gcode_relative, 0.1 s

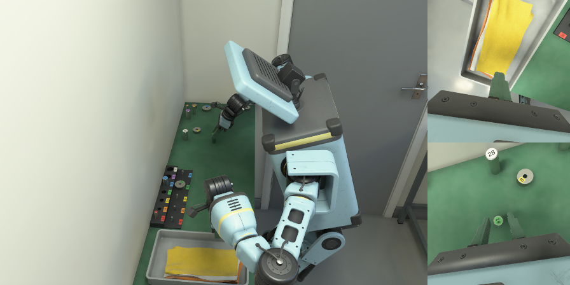R 374 -387 54, 50 0 -86, 0 -100 0, 37. L 304 309 152, 0 0 -100, 17 -99 0, 0. Base. Camera 244 1122 1148, 7 -79 -60, -100 -9 0

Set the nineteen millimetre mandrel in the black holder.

T1 G91 G1 X0.6 Y0.2 Z-0.9
